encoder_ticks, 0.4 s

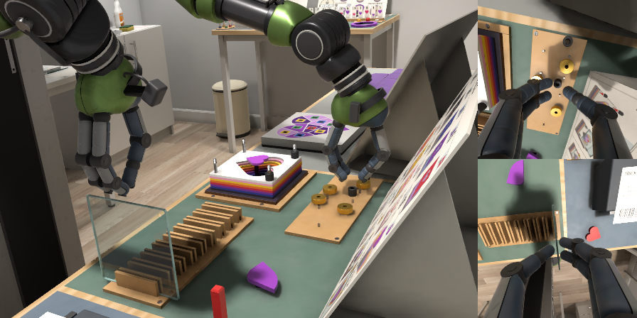R joints 4 -9 106 36 -97 91, 408 -189 166, 0 -7 -100, 0 -100 7, 7, tips 0 -13 145, 12 11 147, -12 11 147. L joints -5 15 58 -10 -39 -163, 584 183 51, -8 -1 -100, 99 9 -9, 16, tips 0 17 145, 12 -16 147, -12 -16 147. Torso joints 827. Base. Camera 850 -637 414, -48 80 -36, 87 49 -8
2093,1947,3249,2461,940,3079,7,0,-13,145,12,11,147,-12,11,147,1986,2222,2703,1934,1610,192,16,0,17,145,12,-16,147,-12,-16,147,827,0,0,2048

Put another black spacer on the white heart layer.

2094,1948,3248,2461,940,3079,7,0,-13,145,12,11,147,-12,11,146,1986,2226,2689,1936,1626,186,16,0,17,145,12,-16,147,-12,-15,147,827,0,0,2048
